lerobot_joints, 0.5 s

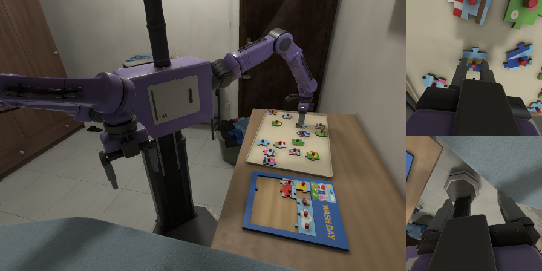R joints 155 63 42 127 86 104 -161, 382 -248 295, 0 0 -100, 0 -100 0, 94. L joints 149 59 -64 79 25 -44 -47, 164 736 34, 0 0 -100, 49 -87 0, 30. Torso joints 750. Base. Camera 858 -318 649, -75 43 -50, 53 84 -7
{"right_j1.pos": 155.3, "right_j2.pos": 62.6, "right_j3.pos": 41.9, "right_j4.pos": 127.2, "right_j5.pos": 85.6, "right_j6.pos": 103.7, "right_j7.pos": -160.8, "right_grip.pos": 100, "left_j1.pos": 149.1, "left_j2.pos": 58.8, "left_j3.pos": -64.2, "left_j4.pos": 79.5, "left_j5.pos": 25.3, "left_j6.pos": -44.3, "left_j7.pos": -46.7, "left_grip.pos": 32, "t1.pos": 750.4, "forward.pos": 0.0, "left.pos": 0.0, "turn_left.pos": 0.0}

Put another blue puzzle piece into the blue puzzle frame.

{"right_j1.pos": 155.3, "right_j2.pos": 62.5, "right_j3.pos": 41.9, "right_j4.pos": 127.2, "right_j5.pos": 85.7, "right_j6.pos": 103.7, "right_j7.pos": -160.8, "right_grip.pos": 100, "left_j1.pos": 148.3, "left_j2.pos": 59.8, "left_j3.pos": -63.3, "left_j4.pos": 78.8, "left_j5.pos": 24.9, "left_j6.pos": -43.9, "left_j7.pos": -46.6, "left_grip.pos": 0, "t1.pos": 750.4, "forward.pos": 0.0, "left.pos": 0.0, "turn_left.pos": 0.0}
